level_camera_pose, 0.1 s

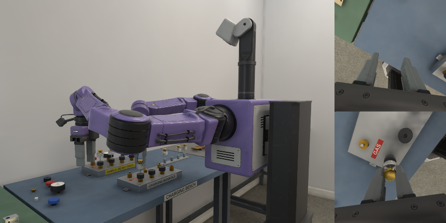R -115 274 1051, 0 100 0, 100 0 -4, 23. L -279 223 839, 0 100 1, 32 -1 95, 45. Base. Camera 405, 0 6 100, 100 0 0
R471568513500600500600500496023 L430556460500600501532499595045 B500500500

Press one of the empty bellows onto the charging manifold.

R471569513500600500600500496043
